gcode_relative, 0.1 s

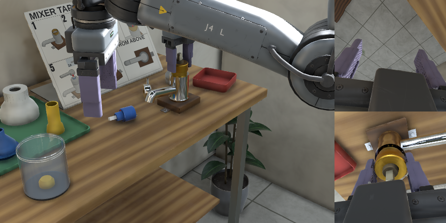R 341 -410 978, 0 0 -100, 65 76 0, 52. L 426 115 1134, 0 0 -100, 0 -100 0, 94. Base. Camera 238 740 1453, 11 -87 -48, -99 -12 0

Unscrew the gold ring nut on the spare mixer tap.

T1 G91 G1 X0.8 Y0.1 Z0.4 A0.1 B0.0 C6.6 S42.1
